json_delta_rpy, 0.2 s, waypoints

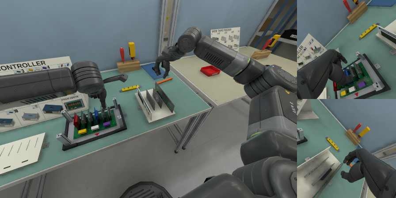R 541 -302 189, -1 1 -100, 96 27 0, 27, tips 15 26 124, 24 68 125, 6 68 125, -10 40 66, -21 40 60. L 498 21 137, -1 7 -100, -100 -2 1, 29, tips 14 -17 124, 14 -76 126, 7 -44 66, -10 -42 58, -22 -41 52. Base. Camera 99 -35 504, 65 -28 -70, -38 -92 2

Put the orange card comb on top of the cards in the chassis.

{"right": {"position": {"x": 80.1, "y": -63.7, "z": -67.3}, "rotation": {"roll": -0.1, "pitch": -0.4, "yaw": -0.4}, "thumb": {"thumb_x": -0.1, "thumb_y": 0.2, "thumb_z": -0.1}, "index": {"index_x": 0.1, "index_y": 0.8, "index_z": 0.5}, "middle": {"middle_x": 0.0, "middle_y": -0.3, "middle_z": 0.0}, "ring": {"ring_x": 0.0, "ring_y": 0.0, "ring_z": -0.2}, "little": {"little_x": 0.2, "little_y": 0.0, "little_z": 0.1}}, "left": {"position": {"x": -15.9, "y": 92.6, "z": 51.7}, "rotation": {"roll": 0.3, "pitch": 0.4, "yaw": 0.0}, "grip": 0.32, "thumb": {"thumb_x": 0.5, "thumb_y": 1.7, "thumb_z": 0.0}, "index": {"index_x": 0.1, "index_y": -1.6, "index_z": 0.0}, "middle": {"middle_x": -1.0, "middle_y": 0.3, "middle_z": 7.1}, "ring": {"ring_x": 0.0, "ring_y": 2.1, "ring_z": 5.5}, "little": {"little_x": 1.0, "little_y": 2.6, "little_z": 6.5}}, "base": {"forward": 0.0, "left": 0.1, "turn_left": 0.0}}
